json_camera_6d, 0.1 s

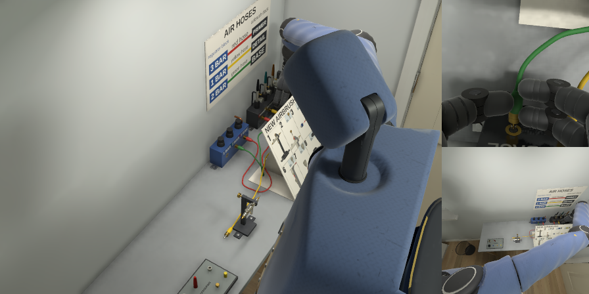R 265 -172 2166, -2 73 69, -52 58 -62, 4, tips 0 -13 159, 15 12 161, -15 14 161. Base. Camera 1391, -1 -73 -68
{"arm": {"position": [0.265, -0.172, 2.166], "rotation": [0.853, 0.369, -0.370, -0.522, 0.581, -0.624], "gripper": 0.004, "thumb": [0.000, -0.013, 0.159], "index": [0.015, 0.012, 0.161], "middle": [-0.015, 0.014, 0.161]}, "base": [0.000, 0.000, 0.000]}

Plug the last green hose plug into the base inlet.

{"arm": {"position": [0.260, -0.175, 2.168], "rotation": [0.853, 0.369, -0.369, -0.522, 0.582, -0.624], "gripper": 0.000, "thumb": [0.000, 0.006, 0.146], "index": [0.015, -0.004, 0.151], "middle": [-0.015, -0.004, 0.151]}, "base": [0.000, 0.000, 0.000]}
